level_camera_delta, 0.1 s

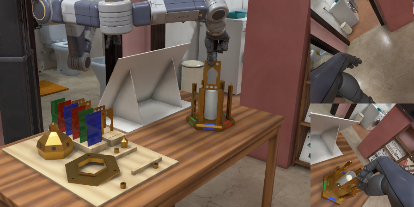R 197 299 1306, 3 100 8, 22 -9 97, 0, tips 15 42 124, 24 53 125, 6 54 125, -10 42 56, -22 42 51. L -222 382 2055, 0 100 0, -45 0 -89, 96, tips 15 12 123, 21 -106 124, 4 -106 125, -13 -107 122, -28 -104 102. Base. Camera 553, 0 33 94, 100 -1 0

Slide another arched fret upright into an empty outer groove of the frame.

R500507500500500500501t502517494i498491496m500492496r500500500l500500500 L500500500 B500500500
